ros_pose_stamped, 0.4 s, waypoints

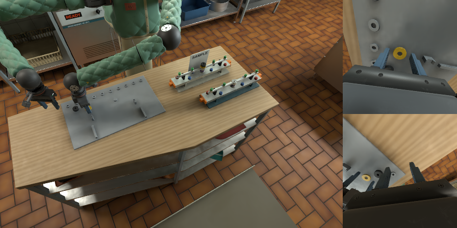R 602 -605 81, 0 0 -100, -36 -93 0, 52. L 616 -440 24, 0 0 -100, 99 15 0, 56. Base. Camera 1357 -246 938, -50 22 -84, 33 94 5
right_pose: {position: {x: 0.6022, y: -0.6049, z: 0.0809}, orientation: {x: 0.983, y: -0.184, z: -0.001, w: 0.000}}
right_gripper: {position: 0.0515}
left_pose: {position: {x: 0.6164, y: -0.4404, z: 0.0243}, orientation: {x: -0.653, y: -0.758, z: 0.001, w: 0.001}}
left_gripper: {position: 0.0555}
base: {forward: 0.0000, left: 0.0000, turn_left: 0.000}

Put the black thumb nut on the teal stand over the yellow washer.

right_pose: {position: {x: 0.6018, y: -0.6049, z: 0.0812}, orientation: {x: 0.983, y: -0.184, z: -0.001, w: 0.000}}
left_pose: {position: {x: 0.6159, y: -0.4402, z: 0.0210}, orientation: {x: -0.652, y: -0.758, z: 0.000, w: 0.001}}
left_gripper: {position: 0.0155}
